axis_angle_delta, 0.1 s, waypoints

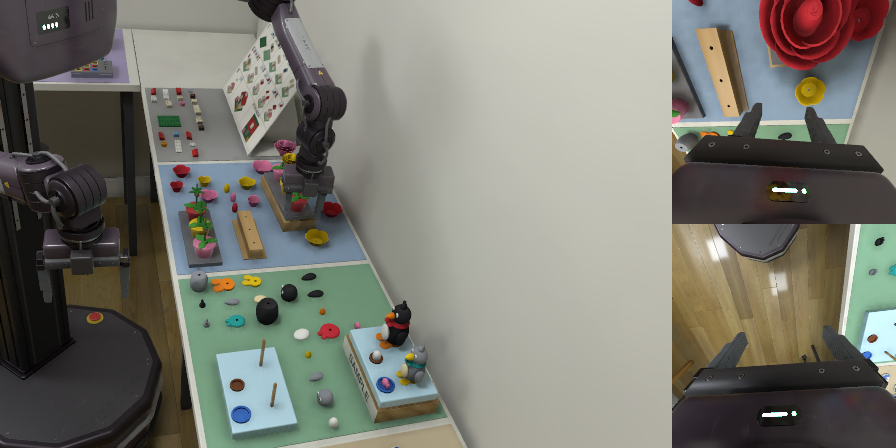R 390 -223 174, 0 0 -100, 71 71 0, 110. L 495 315 96, -1 -1 -100, 76 65 -1, 62. Base. Camera 1048 -773 975, -32 74 -59, 85 49 16

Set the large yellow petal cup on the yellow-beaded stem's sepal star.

right position: 0.0 -0.1 0.0; rotation: -0.24 -0.07 0.97 0.4
left position: 3.1 4.1 -4.4; rotation: 0.57 -0.09 -0.81 0.9
base: 0.0 0.0 -0.1
